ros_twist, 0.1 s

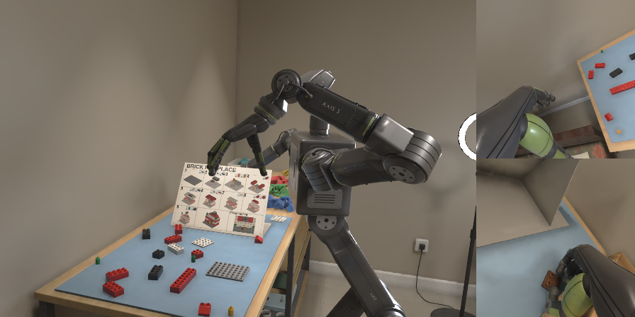R 355 -579 815, 0 1 -100, 96 27 0, 12, tips 17 28 106, 17 66 108, 6 43 74, -10 40 66, -22 39 60. L 275 401 1229, 0 0 -100, -100 0 0, 96, tips 15 12 123, 21 -106 124, 4 -106 125, -13 -107 122, -28 -104 102. Base. Camera 253 1259 1410, 3 -98 -18, -100 -3 3

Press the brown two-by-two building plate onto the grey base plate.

right_twist: {linear: {x: 0.001, y: 0.001, z: -0.003}, angular: {x: 0.00, y: 0.00, z: 0.00}}
right_gripper: {position: 0.012}
right_thumb: {thumb_x: 0.000, thumb_y: 0.000, thumb_z: 0.000}
right_index: {index_x: 0.000, index_y: 0.000, index_z: 0.000}
right_middle: {middle_x: 0.000, middle_y: 0.000, middle_z: 0.000}
right_ring: {ring_x: 0.000, ring_y: 0.000, ring_z: 0.000}
right_little: {little_x: 0.000, little_y: 0.000, little_z: 0.000}
left_twist: {linear: {x: 0.000, y: 0.000, z: 0.000}, angular: {x: 0.00, y: 0.00, z: 0.00}}
left_gripper: {position: 0.096}
left_thumb: {thumb_x: 0.000, thumb_y: 0.000, thumb_z: 0.000}
left_index: {index_x: 0.000, index_y: 0.000, index_z: 0.000}
left_middle: {middle_x: 0.000, middle_y: 0.000, middle_z: 0.000}
left_ring: {ring_x: 0.000, ring_y: 0.000, ring_z: 0.000}
left_little: {little_x: 0.000, little_y: 0.000, little_z: 0.000}
cmd_vel: {linear: {x: 0.000, y: 0.000}, angular: {z: 0.00}}
